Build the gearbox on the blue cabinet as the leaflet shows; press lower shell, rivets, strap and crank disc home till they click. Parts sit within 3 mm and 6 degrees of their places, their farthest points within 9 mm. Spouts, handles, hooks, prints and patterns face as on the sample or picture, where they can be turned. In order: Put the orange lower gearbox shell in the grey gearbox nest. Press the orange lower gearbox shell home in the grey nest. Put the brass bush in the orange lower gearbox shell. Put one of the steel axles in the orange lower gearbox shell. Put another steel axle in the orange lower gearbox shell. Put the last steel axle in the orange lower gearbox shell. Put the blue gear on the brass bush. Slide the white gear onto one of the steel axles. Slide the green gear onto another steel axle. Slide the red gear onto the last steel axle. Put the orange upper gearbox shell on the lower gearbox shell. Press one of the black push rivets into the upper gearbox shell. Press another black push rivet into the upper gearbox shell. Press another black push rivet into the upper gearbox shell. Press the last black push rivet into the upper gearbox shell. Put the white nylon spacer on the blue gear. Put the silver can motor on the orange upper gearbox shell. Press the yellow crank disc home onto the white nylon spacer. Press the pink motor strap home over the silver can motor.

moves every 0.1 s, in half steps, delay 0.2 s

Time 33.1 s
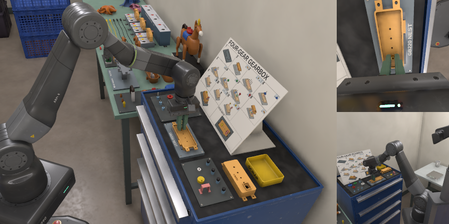C538 R522686460502600495405500469008e447577438

R497502503504500501500
R496504501507500502500
R497504497509500501500
hold
hold
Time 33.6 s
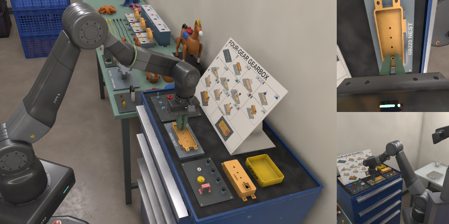C538 R522686461501600497405500469008e447577438

R497502499501500502500
hold
hold
R497510499
R497516499
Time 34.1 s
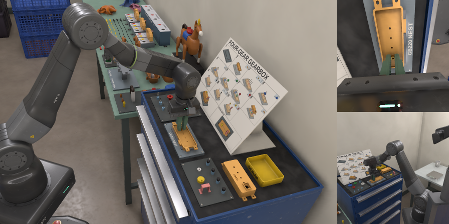C538 R522686461500600500405500469008e447577437

R497514499
hold
hold
R497504499
R497500499500500500511
R497498499
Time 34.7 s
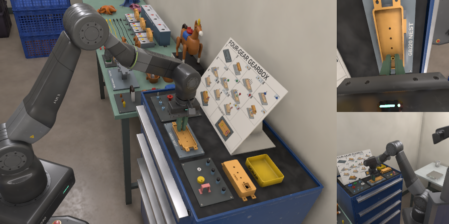C538 R522687461500600500405500469008e448578437

hold
hold
hold
hold
hold
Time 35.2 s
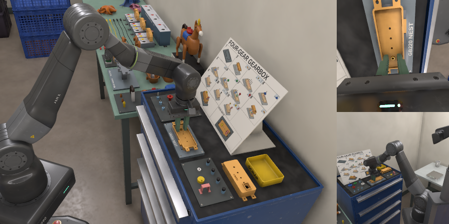C538 R522687461500600500405500469019e447578437

hold
R496486501
R492472507
R479464532
R467466560500500500497
R459472577
R456478582
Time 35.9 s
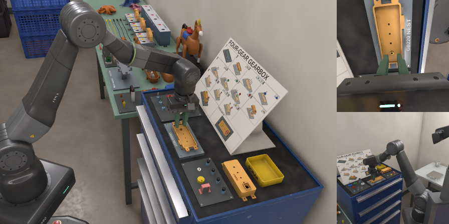C538 R520682464500600500405500469019e445576437

R454482583
R455484580
R461490572
R469498557
R480508534
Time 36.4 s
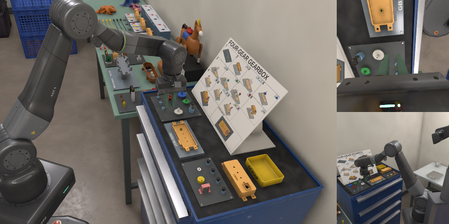C538 R509677486500600500405500469016e437575446

R491514516
R495512504
R497506499
hold
hold
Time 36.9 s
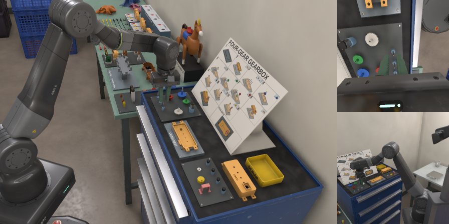C538 R504679496500600500405500469016e436576450

hold
R497510499
R497520497
R497522497
R499514496
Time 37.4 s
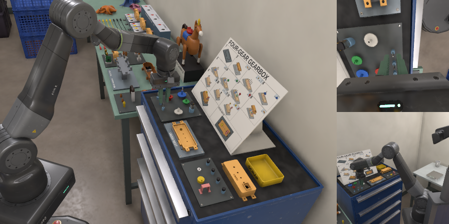C538 R504681495500600500405500469016e436577450

R499506498
hold
hold
R497498499500500500483
hold
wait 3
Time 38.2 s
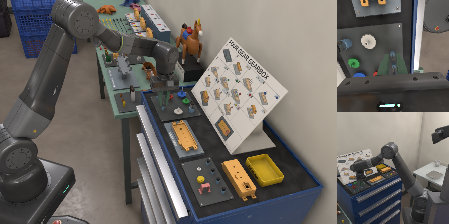C538 R504684495500600500405500469016e437578451

hold
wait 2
R499490498
R499478498
R499458498
R498446494
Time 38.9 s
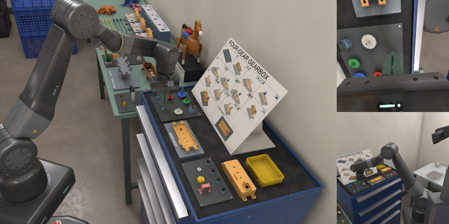C538 R504683495500600500405500469002e437578451

R508448478
R518458458
R528478433
R535498416
R540506411
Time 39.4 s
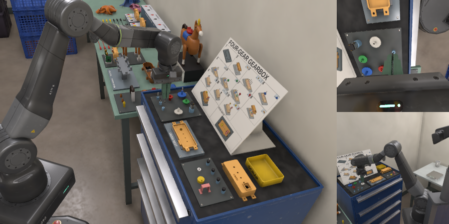C538 R506671491500600500405500469002e434574446

R541508408
R541508408
R539508409499500498500
R538508411
R535508416
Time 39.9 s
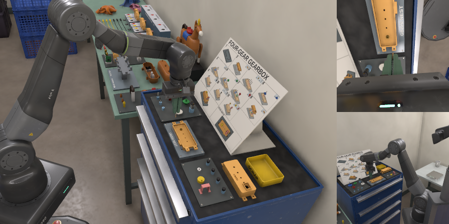C538 R517672467500600500405500469002e440572436

R529512429
R522516446
R513520468
R504520486
R498512494
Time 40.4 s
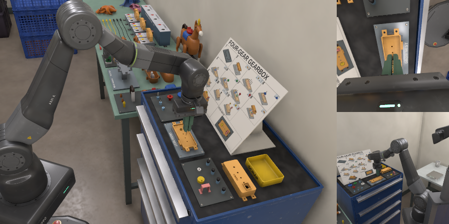C538 R526676446500600500405500469002e446574429

R497504497
hold
hold
R497502499
R497504499
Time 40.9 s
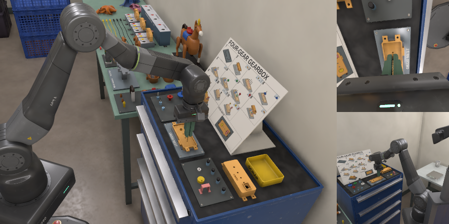C538 R527679445500600500405500469002e447575429

R499504498
R499506498
R497512499
R497516499
R497512499
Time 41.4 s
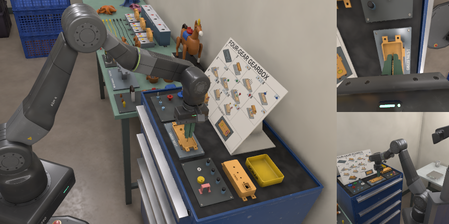C538 R527681445500600500405500469002e448575429

hold
hold
R497504499
R497500499500500500514
R497498499
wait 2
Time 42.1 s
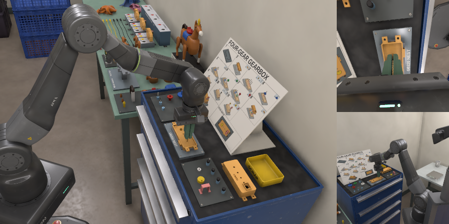C538 R527682445501600500405500469002e448576429

hold
hold
hold
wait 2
R496484501
R493472511
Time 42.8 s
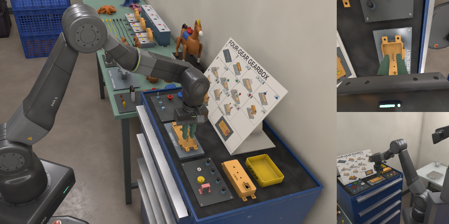C538 R527682445501600500405500469016e448575429

R481468538
R467474566
R459484586
R457494592
R456496595
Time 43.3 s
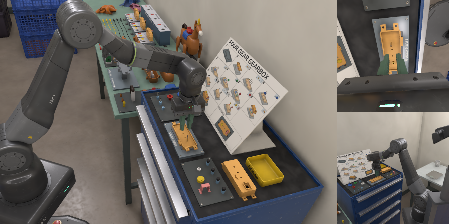C538 R523676453501600500405500469016e444573431

R456496595
R456496595
R455498593
R457498592
R459498590
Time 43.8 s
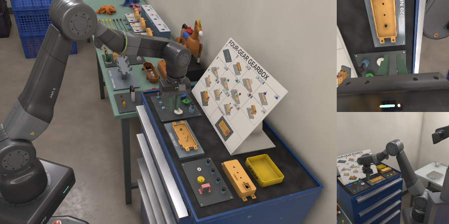C538 R512675479501600499405500469016e438574442

R464502580
R469506563
R480514541
R489520518
R497514505
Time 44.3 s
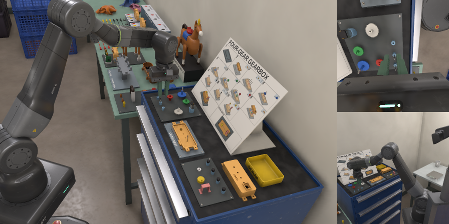C538 R502676502501600499405500469016e434577453

R499508498
R499502498
hold
hold
hold
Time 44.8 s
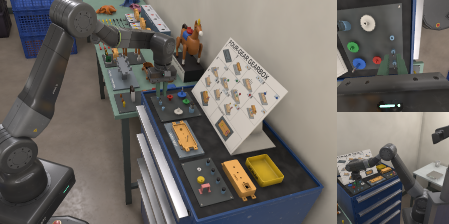C538 R501679505501600500405500469016e434579455

hold
hold
R499498496
hold
R499498498
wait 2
R497510497
R496520495
R497520497
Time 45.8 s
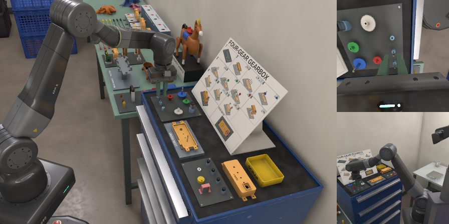C538 R501679505501600500405501469016e435579455

R499514498
R499506498
hold
R499498498500500500484
hold
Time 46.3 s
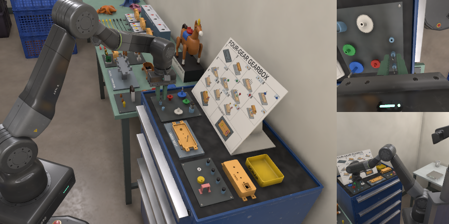C538 R501683505501600500405500469016e435580456

hold
R497498499
hold
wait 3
R499490498
R499476498
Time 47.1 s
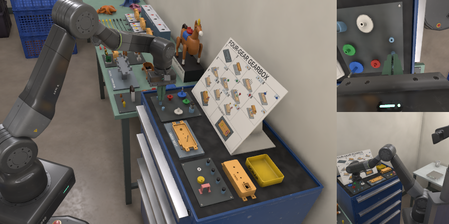C538 R501683505500600500405500469002e435580456

R499456496
R501444491
R509450472
R522464446
R531482424
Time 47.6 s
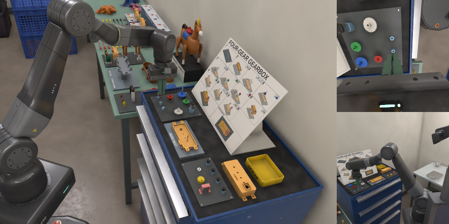C538 R501674503501600500405501469002e434577453

R540498411
R542506406
R539508404
R539506404500500500500
R539506404
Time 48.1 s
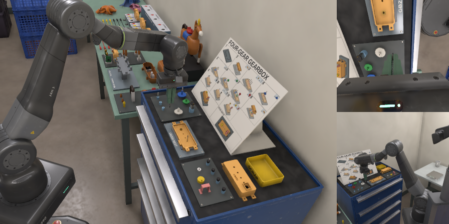C538 R511672481500600500405500469002e436574443

R540506406
R538506411
R531510424
R524516439
R514520461
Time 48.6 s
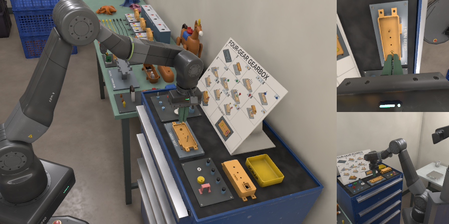C538 R522674456500600500405500469002e442573433

R504520482
R500514494
R497506499
hold
R497498499
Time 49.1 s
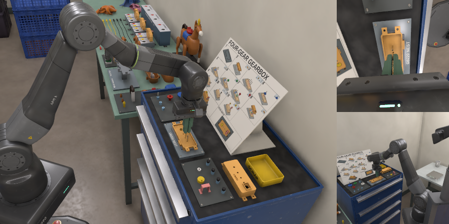C538 R526679449500600500405500469002e447575430

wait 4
R496498499
hold
hold
hold
R497500499
R497502499
R497506499
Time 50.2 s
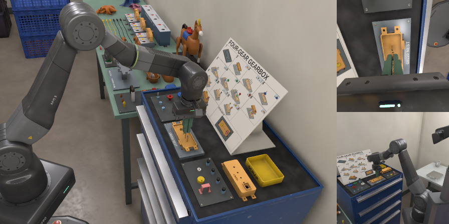C538 R525679449500600500405500469002e447575430

R497508499
R497510499
R497514499
hold
hold
